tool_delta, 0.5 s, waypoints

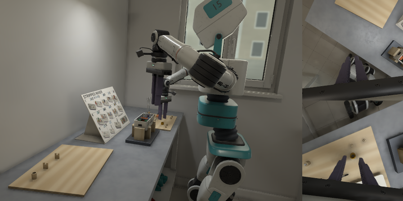R 109 423 1506, 0 100 0, -70 0 -72, 41. L 31 178 868, -1 100 0, -48 0 88, 15. Base. Camera 486, 1 20 98, 100 -6 0

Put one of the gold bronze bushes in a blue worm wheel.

R500500531499499501500 L500500500 B500500500
